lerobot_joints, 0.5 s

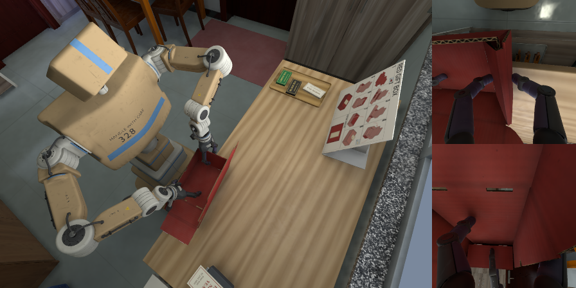R joints 94 30 -108 108 -46 3 -17, 370 -80 16, 0 48 -88, -100 -5 -3, 104, tips 0 -60 146, 0 60 147. L joints 107 14 -113 112 -60 -8 100, 391 94 38, 22 -15 -96, -5 98 -17, 30, tips 0 20 145, 0 -26 147. Torso joints 415. Base. Camera 701 -179 962, -32 33 -89, 83 54 -10
{"right_j1.pos": 94.1, "right_j2.pos": 30.4, "right_j3.pos": -107.7, "right_j4.pos": 107.7, "right_j5.pos": -45.5, "right_j6.pos": 2.6, "right_j7.pos": -17.5, "right_grip.pos": 82, "right_thumb_x.pos": 0.0, "right_thumb_y.pos": -60.3, "right_thumb_z.pos": 146.3, "right_index_x.pos": 0.0, "right_index_y.pos": 60.3, "right_index_z.pos": 146.9, "left_j1.pos": 107.0, "left_j2.pos": 14.0, "left_j3.pos": -112.6, "left_j4.pos": 111.8, "left_j5.pos": -60.0, "left_j6.pos": -7.9, "left_j7.pos": 100.1, "left_grip.pos": 24, "left_thumb_x.pos": 0.0, "left_thumb_y.pos": 20.3, "left_thumb_z.pos": 144.6, "left_index_x.pos": 0.0, "left_index_y.pos": -26.4, "left_index_z.pos": 146.8, "t1.pos": 414.9, "forward.pos": 0.0, "left.pos": 0.0, "turn_left.pos": 0.0}

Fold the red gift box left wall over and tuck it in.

{"right_j1.pos": 93.4, "right_j2.pos": 30.0, "right_j3.pos": -108.0, "right_j4.pos": 106.2, "right_j5.pos": -46.1, "right_j6.pos": 4.2, "right_j7.pos": -17.1, "right_grip.pos": 82, "right_thumb_x.pos": 0.0, "right_thumb_y.pos": -58.6, "right_thumb_z.pos": 146.5, "right_index_x.pos": 0.0, "right_index_y.pos": 60.2, "right_index_z.pos": 147.0, "left_j1.pos": 106.3, "left_j2.pos": 15.9, "left_j3.pos": -112.8, "left_j4.pos": 113.1, "left_j5.pos": -58.7, "left_j6.pos": -9.1, "left_j7.pos": 98.3, "left_grip.pos": 11, "left_thumb_x.pos": 0.0, "left_thumb_y.pos": 6.4, "left_thumb_z.pos": 140.1, "left_index_x.pos": 0.0, "left_index_y.pos": 1.8, "left_index_z.pos": 136.3, "t1.pos": 414.8, "forward.pos": 0.0, "left.pos": -0.1, "turn_left.pos": 0.0}
